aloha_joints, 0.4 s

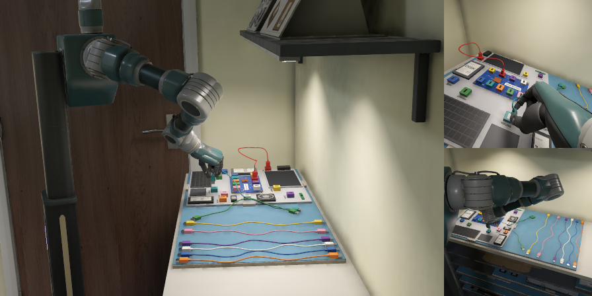R joints 68 54 -120 130 -2 -70 137, 403 -107 86, 16 34 -93, 93 -37 2, 4, tips 15 33 124, 16 60 125, 7 45 63, -10 43 56, -22 41 51. Torso joints 856. Camera -209 -1780 593, 35 91 -23, 93 -37 -3
[1.180, 0.942, -2.096, 2.268, -0.033, -1.216, 2.400, 0.04, 0.015, 0.033, 0.124, 0.016, 0.060, 0.125, 0.007, 0.045, 0.063, -0.010, 0.043, 0.056, -0.022, 0.041, 0.051, 0.856]

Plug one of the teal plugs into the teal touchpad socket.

[1.157, 0.883, -2.080, 2.234, -0.038, -1.255, 2.406, 0.00, 0.016, 0.040, 0.122, 0.017, 0.053, 0.123, 0.007, 0.045, 0.064, -0.011, 0.043, 0.056, -0.021, 0.041, 0.052, 0.856]
